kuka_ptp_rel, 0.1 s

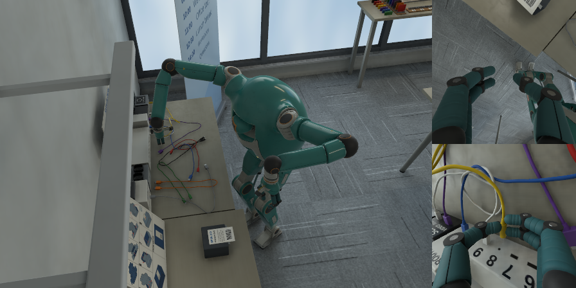R joints -61 146 41 96 95 -63 -22, 399 -459 780, -20 -42 -88, 36 81 -47, 4, tips 0 -12 129, 12 9 130, -12 9 131. L joints 87 115 -63 122 -69 82 -60, 361 404 986, 1 -5 -100, 1 -100 5, 30, tips 0 24 145, 12 -23 146, -12 -23 146. Torso joints 431. Base. Camera 1124 1122 2312, -42 -59 -69, -79 62 -5

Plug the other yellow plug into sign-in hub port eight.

R: PTP_REL {A1 -0.05, A2 0.02, A3 0.00, A4 -0.19, A5 0.07, A6 0.02, A7 -0.17}
R: GRIP(0.0)
L: GRIP(30.0)
